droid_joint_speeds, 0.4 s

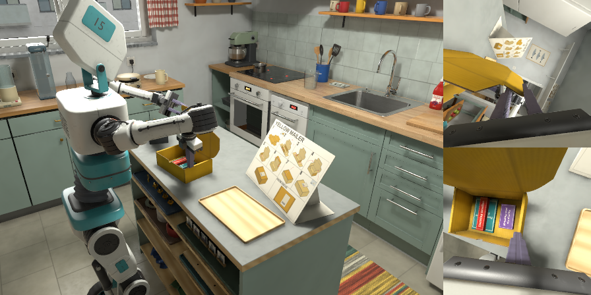R joints 110 40 -117 121 -88 55 71, 404 -90 89, 12 25 -96, 15 -96 -23, 0. L joints 92 64 -110 93 12 55 12, 495 135 267, 13 -99 0, 55 7 83, 31. Torso joints 397. Base. Camera -203 -1300 808, 49 76 -43, 84 -54 0

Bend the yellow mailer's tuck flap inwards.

[0.00, 0.00, 0.00, 0.00, 0.01, 0.00, 0.00, 1.00, -0.35, 0.15, 0.31, 0.21, -0.16, -0.11, -1.77, 0.79, -0.002, 0.000, 0.000, 0.000]
